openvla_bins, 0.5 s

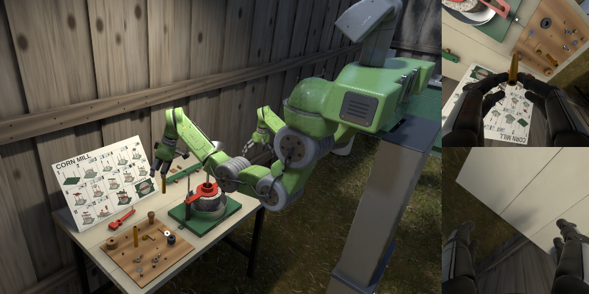R 205 39 1707, -8 81 58, -99 -3 -10, 126, tips 18 -77 145, 18 77 145, -18 78 145, -18 -77 145. L -246 104 1230, -33 81 48, -19 44 -88, 9, tips 19 8 146, 18 -17 145, -18 -26 147, -18 26 146. Base. Camera 932, 7 -89 -46

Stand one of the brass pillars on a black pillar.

128 128 128 128 128 128 255 128 128 128 128 128 128 128 128 128 128 128 128 194 70 166 127 129 130 0 128 128 128 128 128 128 128 128 128 128 128 128 128 128 128
